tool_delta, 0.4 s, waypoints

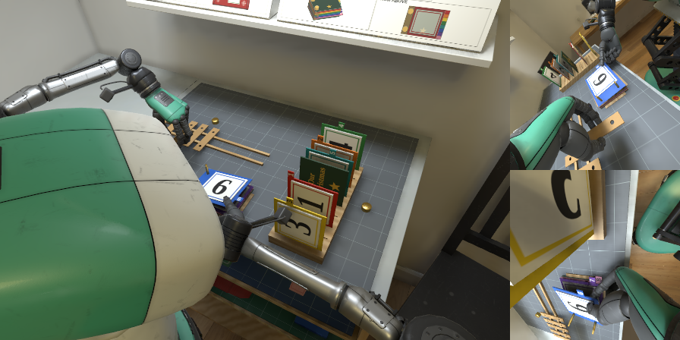R -98 613 496, -30 14 95, 11 99 -11, 0, tips 15 37 124, 16 55 126, 6 45 63, -10 43 56, -22 42 51. L -245 575 692, 0 100 0, -87 0 49, 20, tips 15 -28 124, 24 -63 125, 6 -63 125, -10 -43 56, -22 -41 51. Base. Camera 667, -4 71 70, 100 6 0

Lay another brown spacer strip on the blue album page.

R500501495500500500508t500494500i499507499m500501504r500499502l500499501 L500500500500500500485t501492498i499504499m500503499r500500500l500500500 B500500500
